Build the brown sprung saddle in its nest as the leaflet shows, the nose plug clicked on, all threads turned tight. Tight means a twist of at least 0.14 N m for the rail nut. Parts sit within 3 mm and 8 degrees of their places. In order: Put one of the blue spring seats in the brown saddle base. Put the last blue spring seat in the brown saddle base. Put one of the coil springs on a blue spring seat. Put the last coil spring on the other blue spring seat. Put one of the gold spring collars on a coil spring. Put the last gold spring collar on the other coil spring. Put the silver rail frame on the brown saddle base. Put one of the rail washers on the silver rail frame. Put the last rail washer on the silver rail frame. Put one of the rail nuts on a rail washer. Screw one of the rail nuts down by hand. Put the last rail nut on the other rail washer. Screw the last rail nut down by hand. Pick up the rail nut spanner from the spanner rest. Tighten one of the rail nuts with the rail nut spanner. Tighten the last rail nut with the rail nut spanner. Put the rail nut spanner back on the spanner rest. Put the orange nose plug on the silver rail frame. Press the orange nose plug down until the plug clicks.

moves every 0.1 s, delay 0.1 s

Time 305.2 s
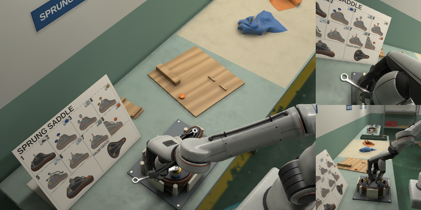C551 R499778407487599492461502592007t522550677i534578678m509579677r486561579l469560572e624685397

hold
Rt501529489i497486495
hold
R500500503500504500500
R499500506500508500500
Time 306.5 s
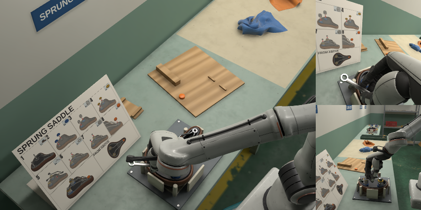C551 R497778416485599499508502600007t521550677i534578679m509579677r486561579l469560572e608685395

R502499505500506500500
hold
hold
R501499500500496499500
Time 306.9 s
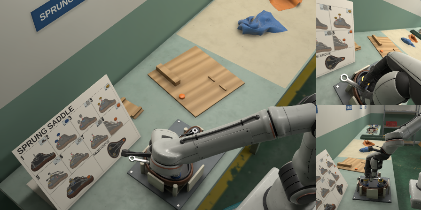C551 R498778417484599501516502599007t521550677i534578678m509579677r486561579l469560572e607686394

R501499498500493499500
R500499498
R498500499500498500500m499489495
R495500499
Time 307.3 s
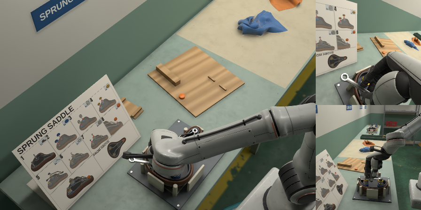C551 R497778416485599500511502599007t521550677i534578679m509579677r486561579l469560572e608686395

R493499498
R493499498
R492498498
R493496498
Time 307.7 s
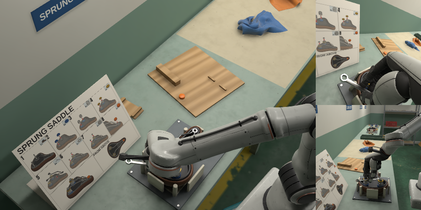C551 R494778416485599500510501599007t521550677i534578679m508580677r486561579l469560572e604686394

R494494499
R496490500
R498487500499498500500
R499485500499493500500
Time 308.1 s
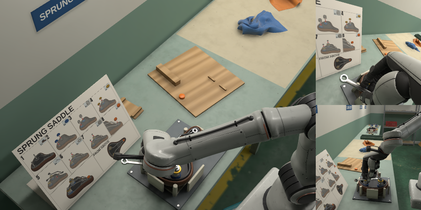C551 R491775415485599500510502600007t521550677i534578679m508580677r486561579l469560572e603686394

R499485500500488500500
R497488500500484500500
R494491499500482501500
R492494499500482501500
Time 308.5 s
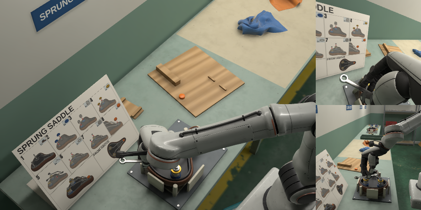C551 R490769415486599496490502599007t521550677i534578679m508580677r486561579l469560572e609685395

R492496499500482501500
R491497498500482501500t504528490m500488494
R491498498500481501500
R491501498500481501500
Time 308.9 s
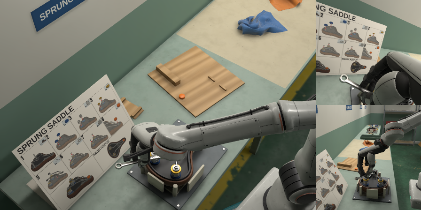C551 R485768413487599493463502593007t521550677i534578679m509580677r486561579l469560572e613685395

R491503499500482501500
R492504499500482501500
R493506499499482501500
R495511499499485501500
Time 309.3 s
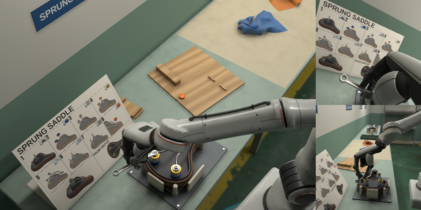C551 R482769413489599490441502581007t522550677i534578679m509580677r486561579l469560572e614685396

R496516500500488501500
R498517500500493501500
R500516500
R501509500
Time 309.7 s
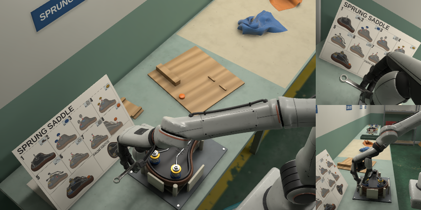C551 R479777412491599488427502568007t522550677i534578679m509580677r486561579l469560572e613685396

hold
hold
hold
R502499500
R504498500
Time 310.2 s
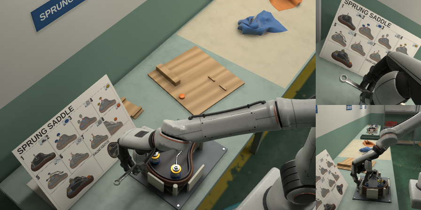C551 R479778412490599488427501569007t522550677i534578679m509580677r486561579l469560572e613685396

R505498499
R506498499500500501500
R507499499
R507499499
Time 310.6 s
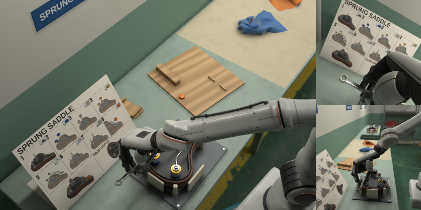C551 R481778412490599488427501569007t522550677i534578679m509580677r486561579l469560572e615685396

R506499500
R506499501
R506499502
R505499504
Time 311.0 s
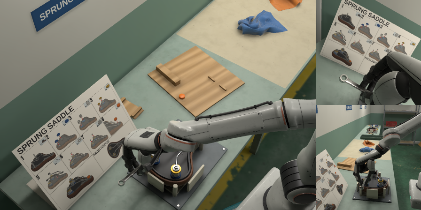C551 R484778411489599488427501569007t522550677i534578679m509580677r486561579l469560572e618685396

R503499505
R503499505
R504499505500499500500
R504499505
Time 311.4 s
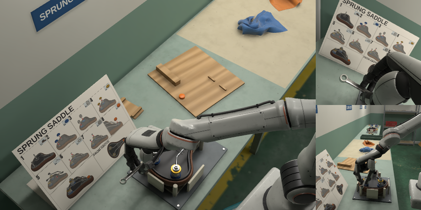C551 R485778413490599488427501569007t522550677i534578679m509580677r486561579l469560572e618685396

R503499505
R502499504
R502499504
hold
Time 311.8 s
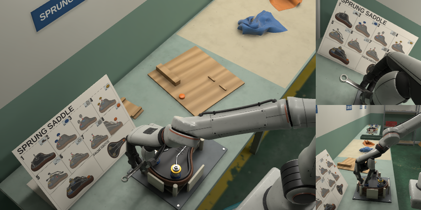C551 R486778415490599488427501568007t522550677i534578679m509580677r486561579l469560572e619685395

hold
R500500503500505500500
R498500505500509500500
R496499507500512500500
